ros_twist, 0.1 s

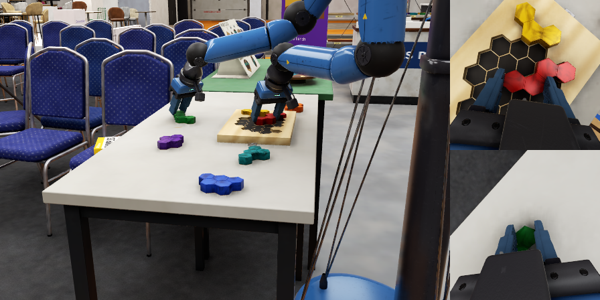R 659 -158 28, 45 -30 -84, -55 -83 0, 30. L 350 -85 42, 31 -46 -84, -83 -56 0, 62. Base. Camera 108 1252 379, 25 -92 -31, -96 -26 -1

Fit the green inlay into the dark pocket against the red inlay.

right_twist: {linear: {x: 0.000, y: 0.000, z: 0.000}, angular: {x: 0.00, y: 0.00, z: 0.00}}
right_gripper: {position: 0.000}
left_twist: {linear: {x: 0.000, y: 0.000, z: 0.000}, angular: {x: 0.00, y: -0.01, z: 0.05}}
left_gripper: {position: 0.052}
cmd_vel: {linear: {x: 0.000, y: 0.000}, angular: {z: 0.00}}
